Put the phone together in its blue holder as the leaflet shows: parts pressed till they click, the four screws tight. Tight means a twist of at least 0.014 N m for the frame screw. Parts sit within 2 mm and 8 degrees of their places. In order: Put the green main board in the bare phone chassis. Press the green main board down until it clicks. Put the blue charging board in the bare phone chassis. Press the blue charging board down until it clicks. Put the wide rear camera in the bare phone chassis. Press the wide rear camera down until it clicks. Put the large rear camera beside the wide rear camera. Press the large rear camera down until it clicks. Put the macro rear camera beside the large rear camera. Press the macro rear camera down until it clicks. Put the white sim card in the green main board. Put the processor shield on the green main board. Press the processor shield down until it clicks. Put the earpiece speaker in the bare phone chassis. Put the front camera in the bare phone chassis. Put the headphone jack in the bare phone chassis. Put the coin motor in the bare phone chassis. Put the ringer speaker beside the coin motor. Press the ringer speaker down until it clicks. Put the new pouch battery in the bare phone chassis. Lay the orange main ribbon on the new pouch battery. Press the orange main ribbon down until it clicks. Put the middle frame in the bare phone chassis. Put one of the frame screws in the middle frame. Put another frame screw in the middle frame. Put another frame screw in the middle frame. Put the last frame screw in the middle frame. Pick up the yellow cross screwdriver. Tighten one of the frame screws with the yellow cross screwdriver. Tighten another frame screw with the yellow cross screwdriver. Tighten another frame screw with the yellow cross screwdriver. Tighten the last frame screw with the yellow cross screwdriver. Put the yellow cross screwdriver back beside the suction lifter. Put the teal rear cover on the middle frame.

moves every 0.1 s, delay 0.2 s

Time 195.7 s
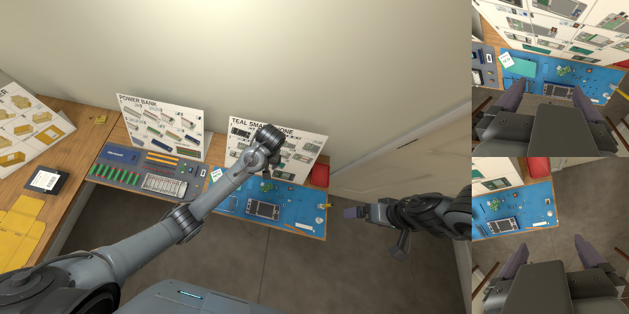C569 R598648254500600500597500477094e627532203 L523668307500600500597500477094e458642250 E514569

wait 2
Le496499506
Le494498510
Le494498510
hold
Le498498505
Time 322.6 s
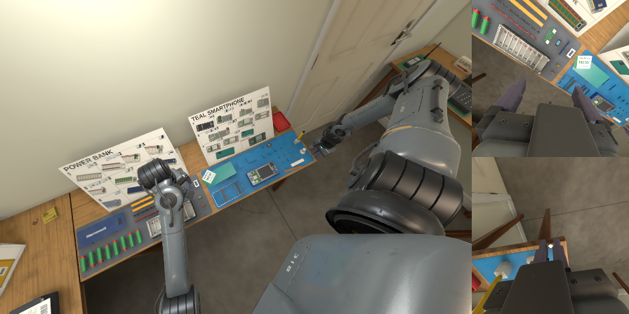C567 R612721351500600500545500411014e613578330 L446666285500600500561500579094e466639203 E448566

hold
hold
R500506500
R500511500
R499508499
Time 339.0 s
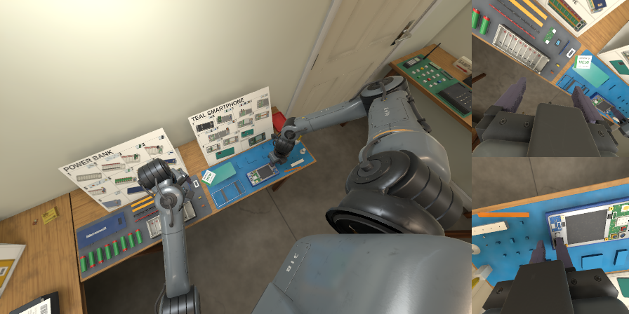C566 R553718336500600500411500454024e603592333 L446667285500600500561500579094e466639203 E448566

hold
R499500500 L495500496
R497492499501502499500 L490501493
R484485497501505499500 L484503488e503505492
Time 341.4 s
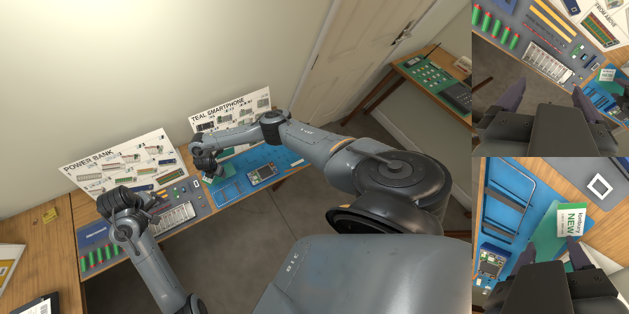C566 R472714319515598509408510538063e524615321 L421671267500600500561500579094e470643196 E448566

R493511499
R499505500500501500500
L500500500
hold
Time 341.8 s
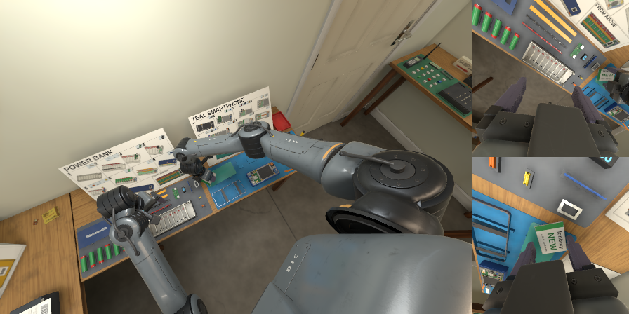C567 R464718317518598509412512546063e516616314 L421672267500600500561500579094e470643196 E448566

hold
R500500500
hold
hold
R499504500
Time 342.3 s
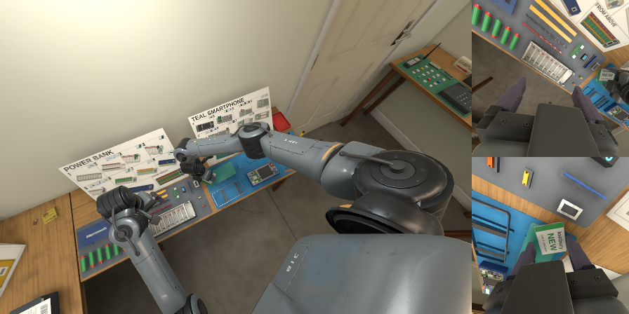C566 R464719317518598509412512546063e516616314 L421672267500600500561500579094e470643196 E448566

R499507500
R500508500501500500500
R500507500
R500505500
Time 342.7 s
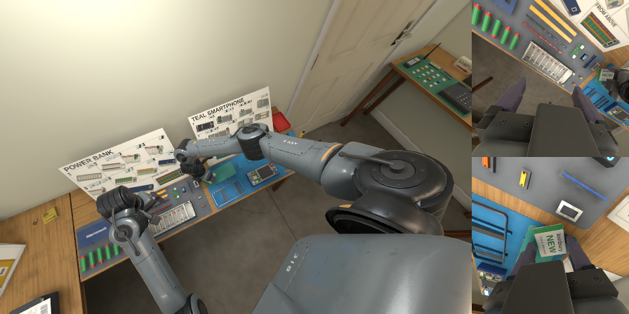C566 R464721317518598510412511546063e515616313 L421672267500600500561500579094e470643196 E448566

hold
hold
R500500501500500500489
hold
R500499500
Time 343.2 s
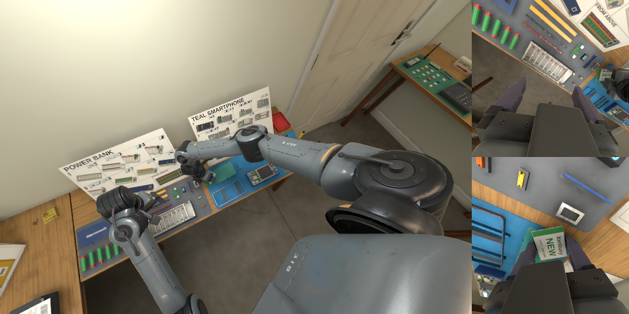C566 R464722317518598510412511546063e515617312 L421672267500600500561500579094e470643196 E448566

hold
hold
hold
hold
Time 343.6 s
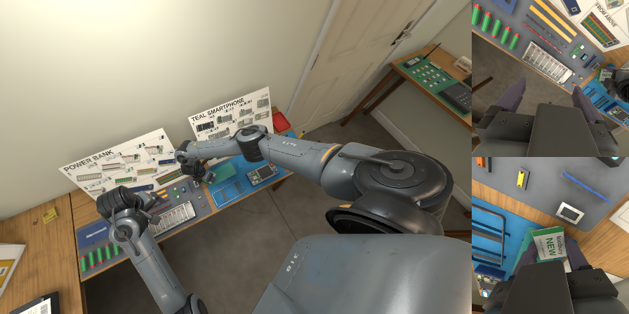C566 R464722317518598510412511546057e515617312 L421672267500600500561500579094e470643196 E448566

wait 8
R500498500
R500497500
R500497500
R500496500
R500496500
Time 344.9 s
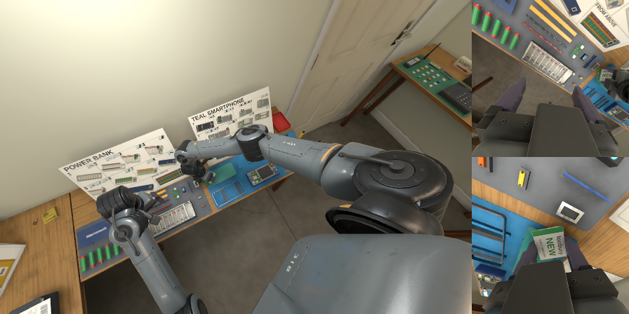C567 R464721317518598510412511546057e516616313 L421672267500600500561500579094e470643196 E448566

R500496500
R500494500
R505489500500501500500
R512486501499503500500
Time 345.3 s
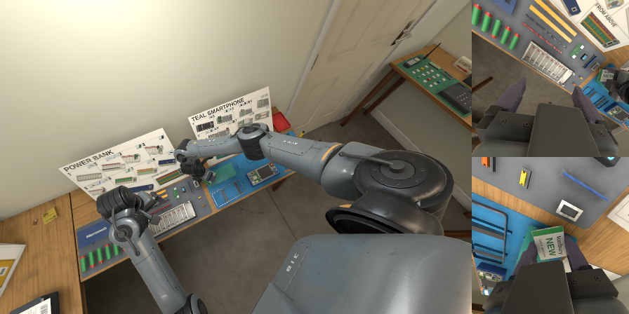C566 R464719317517598510412511546057e516616314 L421672267500600500561500579094e470643196 E448566

R528487503499507501500
R542490505499510503500e546495534
R551494505498512504500e552487537
R554497505498512503500e555489529
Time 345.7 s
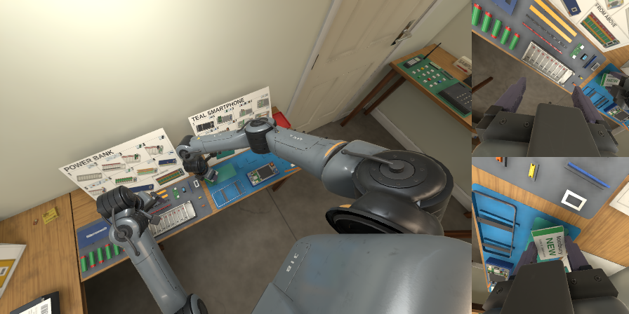C567 R472714318516598508415510553057e530615324 L421672267500600500561500579094e470644196 E448566

R554499504498513503500e559493521
R555501503498513504500e561493516
R555500505498513504500
R554500505499513504500
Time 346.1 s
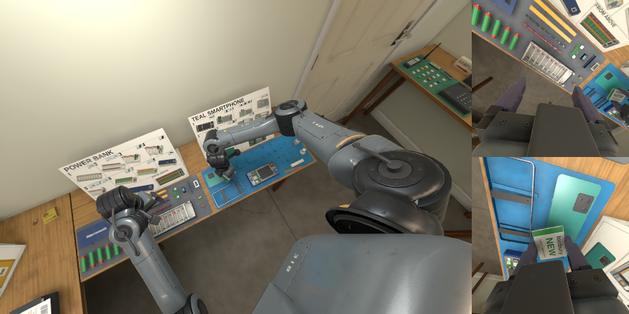C566 R499713320511599503428506569057e555611335 L421672267500600500561500579094e470644196 E448566

R554500505500513504500
R554500505500513504500
R553501505500512505500
R548502505500511504500
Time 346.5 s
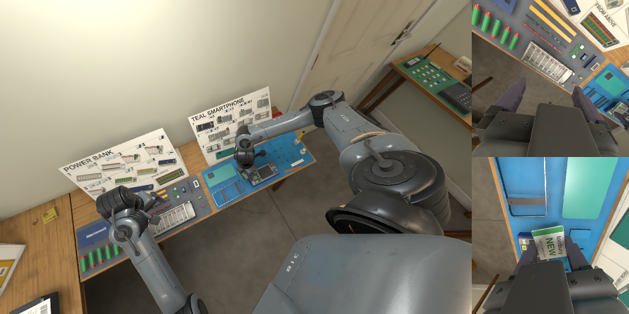C566 R520712322506600501441503581057e581603337 L421671267500600500561500579094e470643196 E448566

R535506503500509503500
R520509502500505502500
R509507501500502501500
hold
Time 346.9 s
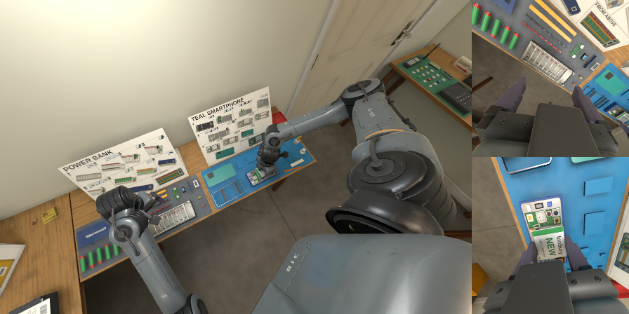C566 R539715324500600500454500589057e594596336 L421672267500600500561500579094e470643196 E448566

hold
hold
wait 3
R499504499
R499508499
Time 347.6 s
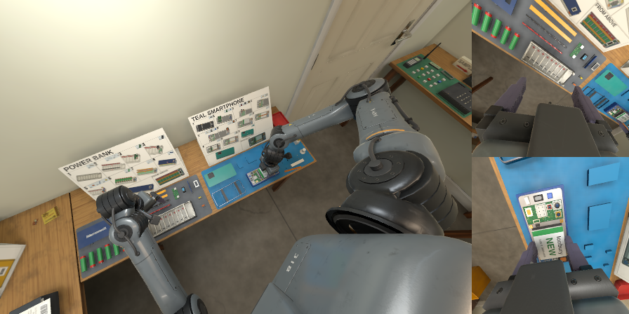C567 R540715324500600500455500589057e595596336 L421671267500600500561500579094e470643196 E448566

R500507499
R501502500500500500510
R501500500500500500506
hold
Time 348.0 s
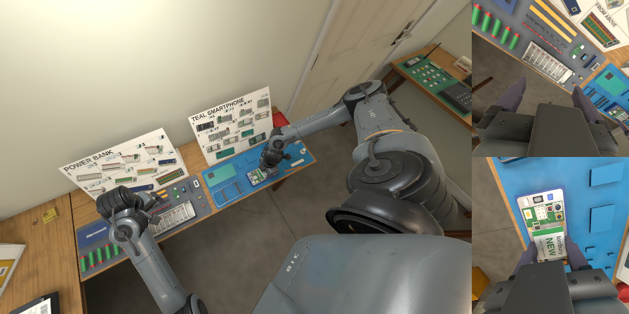C567 R539718324500600500455500589057e594597335 L421671267500600500561500579094e470643196 E448566

hold
hold
hold
hold
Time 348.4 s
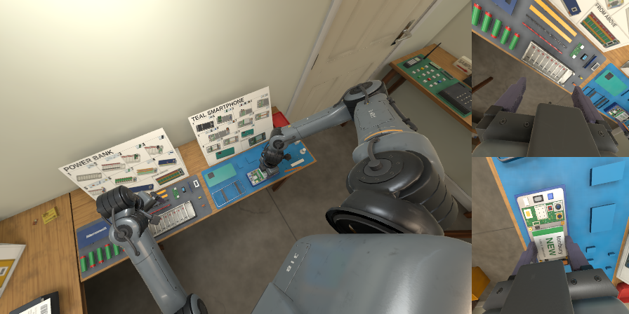C566 R540718324500600500455500589063e594597335 L421672267500600500561500579094e470643196 E448566

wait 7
R502494500499500501500
R507488501499501502460
R522489504497504505460
R537494505495506510460
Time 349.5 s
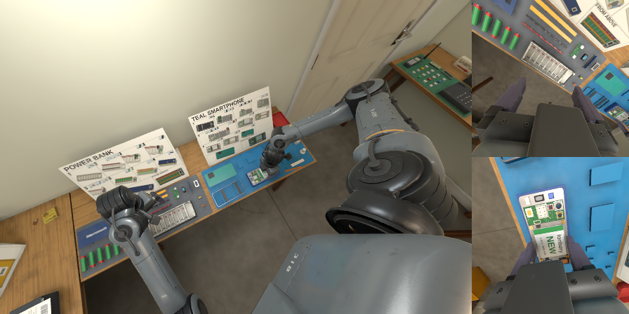C567 R541715324499600499455500589063e597594335 L421671267500600500561500579094e470643196 E448566

R547499506495507513500
R550502506495507514460
R547505506495507514469
R543508507496506513500
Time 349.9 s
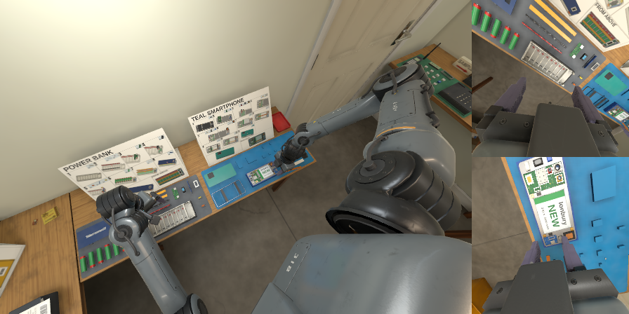C566 R559714326482598493465500593030e609580333 L421672267500600500561500579094e470643196 E448566

R531511505498504509500
R518512502499503505500
R507509500
hold
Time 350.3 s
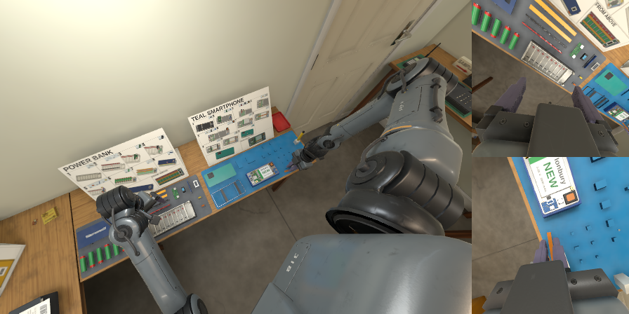C566 R574719328467594490471500596014e612579331 L421671267500600500561500579094e470643196 E448566

R500500500500500500500
hold
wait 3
R500506501
R500510501
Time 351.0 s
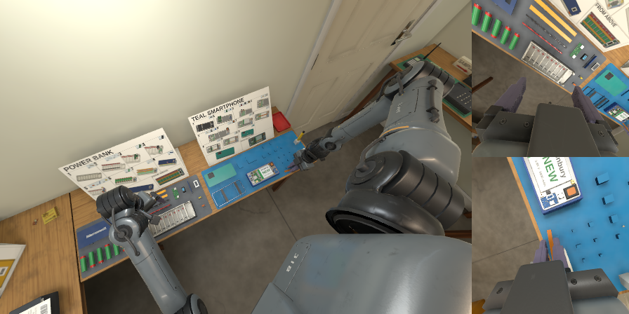C566 R574719328467594490471500596014e612579331 L421671267500600500561500579094e470643196 E448566

R500507500
hold
R501500500
R500500500501500500494
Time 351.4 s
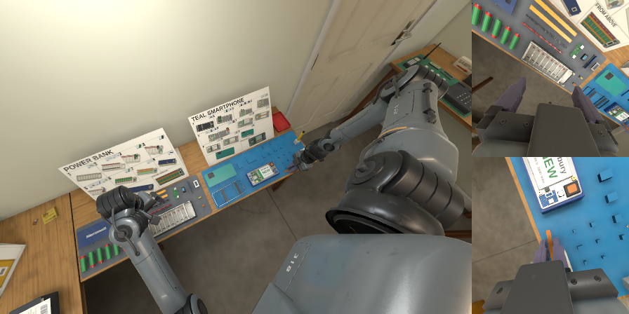C567 R574722328467594490471500596014e611582331 L421671267500600500561500579094e470643196 E448566

hold
R500500500
hold
hold
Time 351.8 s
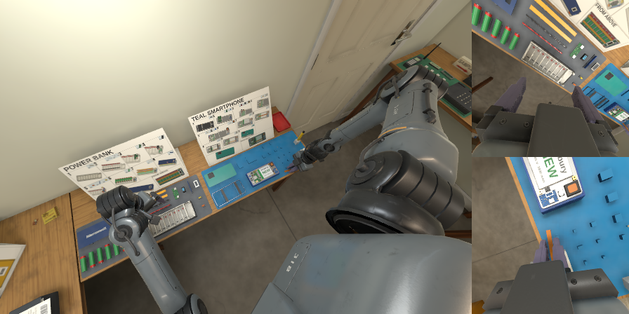C566 R574722328467594491471499596008e611582331 L421671267500600500561500579094e470643196 E448566

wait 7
R500499500
R500497500
R498490500
R493483498
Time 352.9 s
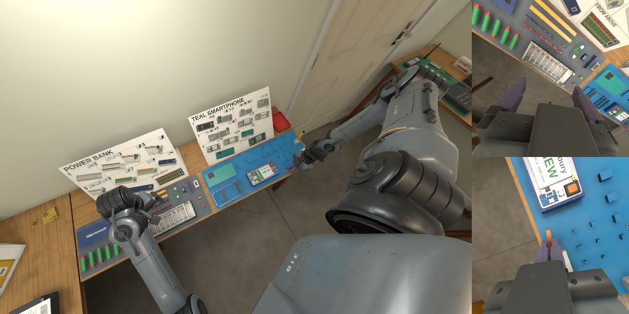C566 R574721328467594491471499596008e611581331 L421672267500600500561500579094e470643196 E448566

R479481495500497500500
R464483490499494500500
R454488486499493500500
R449493485500493500500
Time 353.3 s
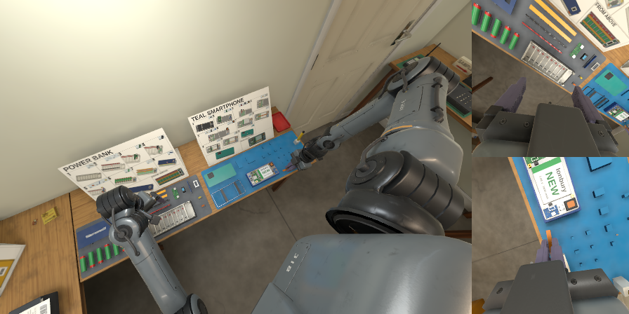C566 R565714326468594489467500595008e612577331 L421672267500600500561500579094e470643196 E448566

R448496485500493500500
R450498486499493500500
R463502490499495500500
R478506494500497500500
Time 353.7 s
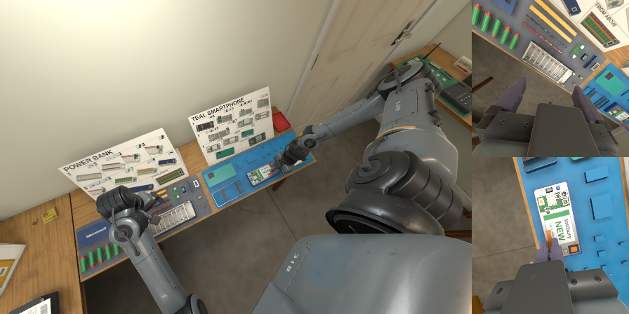C567 R543712319469594486457500590008e607584333 L421671267500600500561500579094e470643196 E448566

R491505497
hold
hold
hold
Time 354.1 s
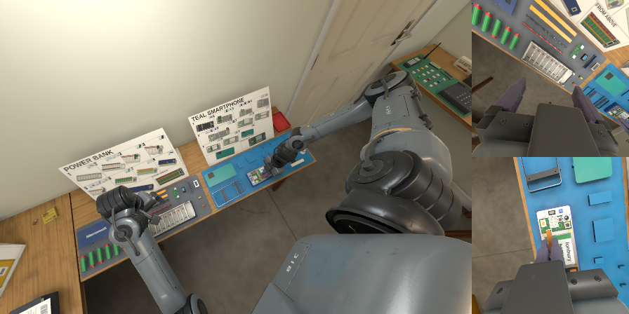C567 R537714318469594485455500589008e604588333 L421671267500600500561500579094e470643196 E448566

R500500500
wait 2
R500505500
R500509500
R500507499
R499502499500500500506
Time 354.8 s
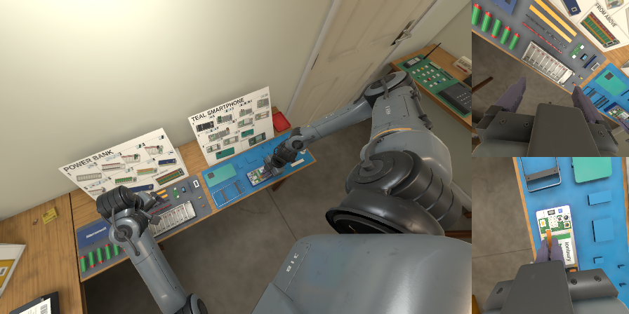C566 R537715318469594485455500589008e604590333 L421672267500600500561500579094e470643196 E448566

hold
hold
hold
hold
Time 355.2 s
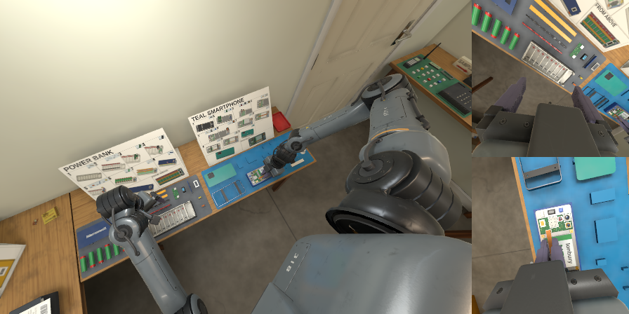C566 R537716318469594485455500589014e604590333 L421672267500600500561500579094e470643196 E448566

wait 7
R501498500501500498500
R503496499502500496500
R506497496503500493500
R508500495504500490500
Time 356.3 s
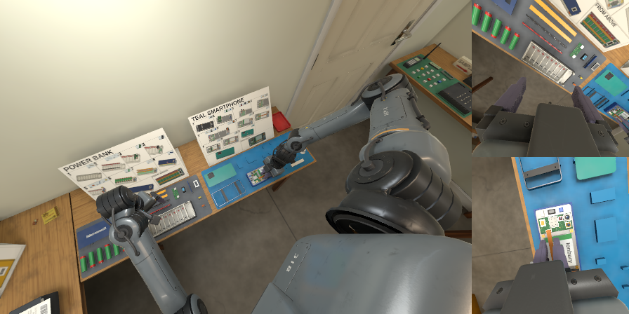C567 R537715317472595486455500589014e604590333 L421671267500600500561500579094e470643196 E448566

R505504496503500493500
R502508499
R502509500501500499500
R501509499
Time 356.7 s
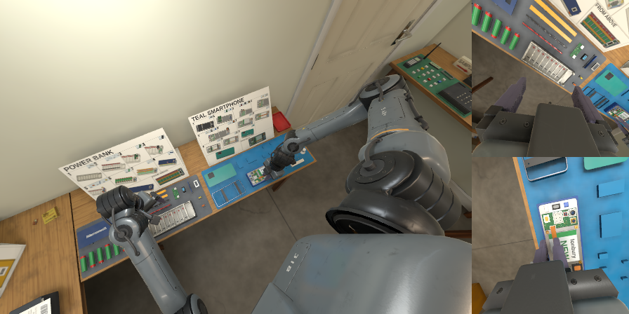C567 R539716316481598490455500589014e602592333 L421671267500600500561500579094e470643196 E448566

R501509499
hold
hold
R501501499
R499494498
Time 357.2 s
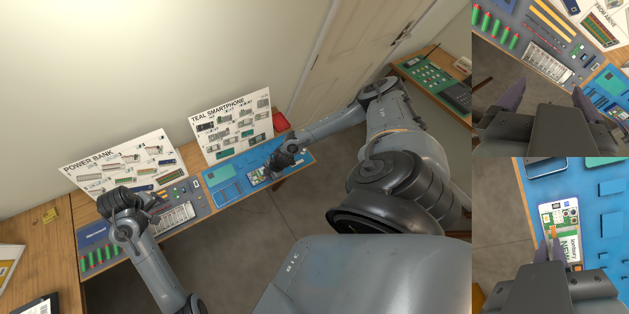C566 R539717316481598491455499589014e602592333 L421672267500600500561500579094e470643195 E448566

R489488495500499499500
R477485491501499498540
R464491485501499496540e476518505
R457498482502499495540e464528505
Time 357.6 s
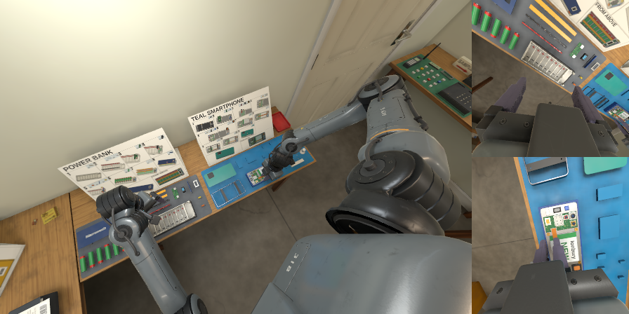C566 R533712313484598492454500589014e600593334 L421671267500600500561500579094e470643196 E448566

R452501482503499495540
R453503481503499494540
R453504481503499494540
R453504481502499495540
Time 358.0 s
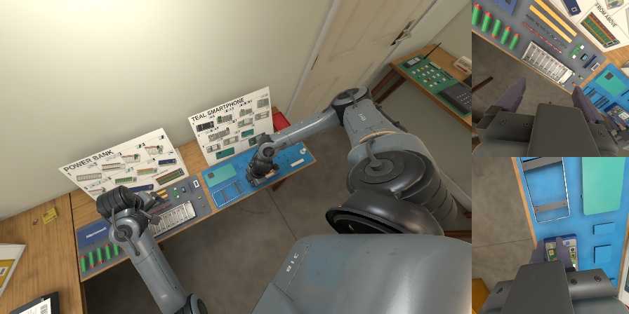C566 R515713306491599495453500588039e582607335 L421671267500600500561500579094e470643196 E448566

R455506482502499495531
R461508484503499495500
R473510488502499497500
R485511494501499498500
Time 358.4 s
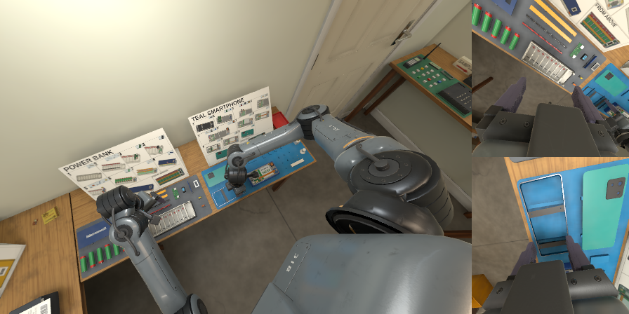C566 R496715298499600499452500588076e559619329 L421671267500600500561500579094e470643196 E448566

R495508498
hold
hold
hold
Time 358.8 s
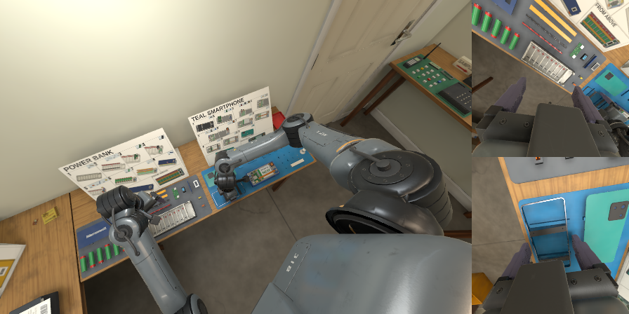C566 R491718296500600500451501587084e553621327 L421672267500600500561500579094e470643196 E448566

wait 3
R501506500
R501511501500500501500
R501508500
hold
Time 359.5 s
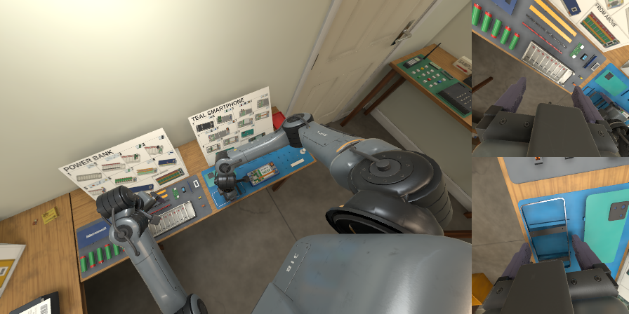C566 R492720296500600500451500587084e554622326 L421672267500600500561500579094e470643196 E448566

hold
R499500500501500500482
hold
R500500500
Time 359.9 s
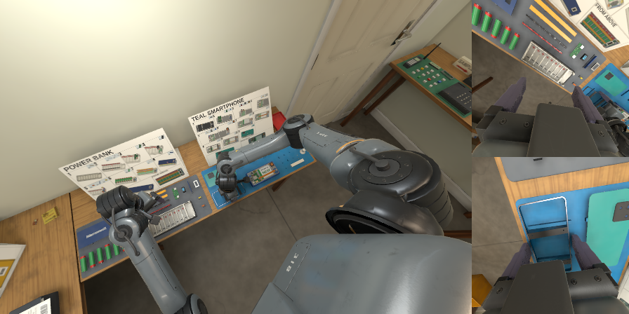C566 R492721296500600500451500587084e554622326 L421672267500600500561500579094e470643196 E448566

hold
hold
hold
hold
hold
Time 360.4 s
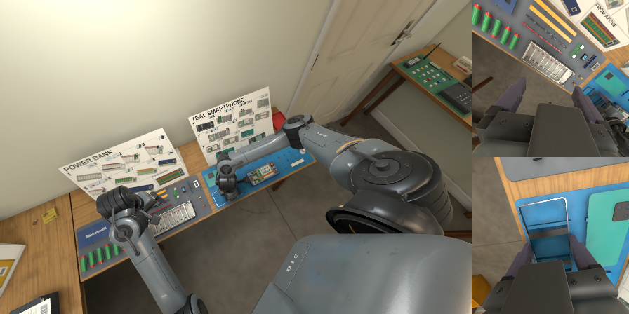C566 R492721296500600500451499587075e554622326 L421672267500600500561500579094e470643196 E448566

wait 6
R503492502
R508485505
R521483513499501500500
R535485520
R545490525500501500500e541477516
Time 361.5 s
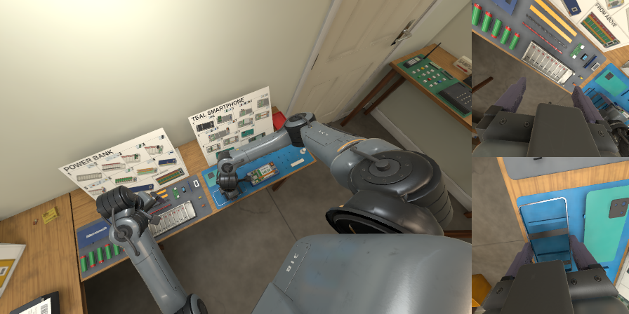C567 R496716299499600500451500587075e559619329 L421671267500600500561500579094e470643196 E448566

R547495526e542474513
R547497527500501500500
R548498528
R547499527499501500500
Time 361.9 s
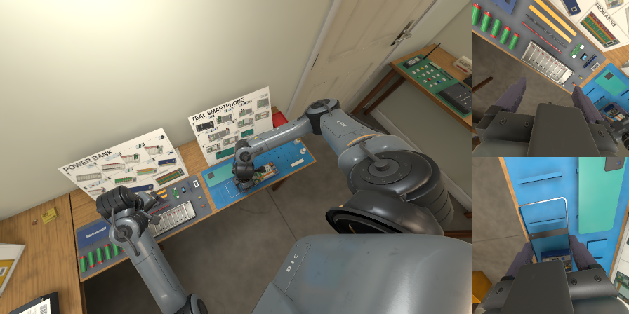C566 R513713309499600500452499588075e578608335 L421671267500600500561500579094e470643196 E448566

R544501525500502500500
R532505519
R519508511
R508506504
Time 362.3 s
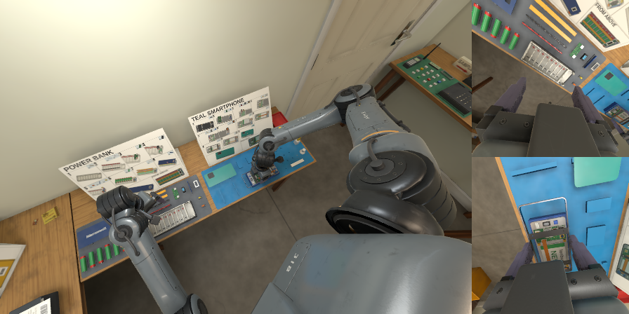C566 R533713321500600500454500589075e593598336 L421672267500600500561500579094e470643196 E448566

R502502501
hold
hold
R500500500
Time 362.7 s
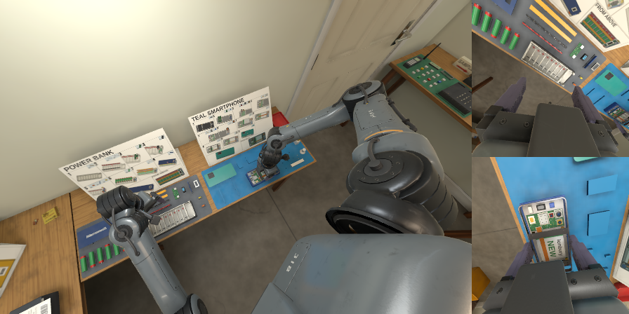C567 R537715322500600500454500589075e594597335 L421672267500600500561500579094e470643196 E448566

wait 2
R500504500
R500507499
R500508499
R500507500
R500507500
